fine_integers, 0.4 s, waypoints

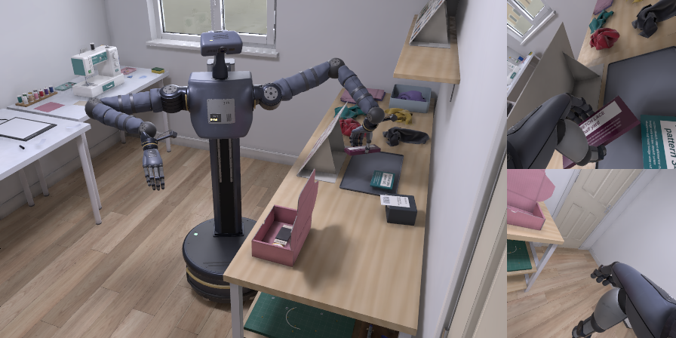R 449 -245 189, 20 5 -98, 94 26 21, 90, tips 15 -6 125, 21 100 125, 4 99 125, -13 99 122, -28 100 105. L 154 660 168, 8 0 -100, 97 21 8, 53, tips 15 -11 124, 21 -79 126, 4 -79 125, -13 -79 122, -27 -75 109. Base. Camera 1925 80 1085, -87 3 -50, 4 100 -1
44938,-24541,18929,18230,23823,2496,9030,1484,-593,12465,2120,9954,12525,361,9919,12521,-1252,9940,12170,-2768,9964,10481,15361,66008,16825,19302,23970,722,5298,1516,-1117,12442,2123,-7914,12550,403,-7915,12520,-1281,-7891,12195,-2733,-7527,10923,0,0,0

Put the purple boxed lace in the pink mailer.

44919,-24562,18931,18232,23827,2505,9025,1490,-585,12468,2117,9958,12523,365,9930,12518,-1248,9958,12167,-2830,9975,10456,22637,63289,17368,23314,19563,977,3801,1315,-2317,12342,2116,-7264,12500,410,-7460,12424,-1258,-7779,12168,-2732,-7531,10924,0,0,0
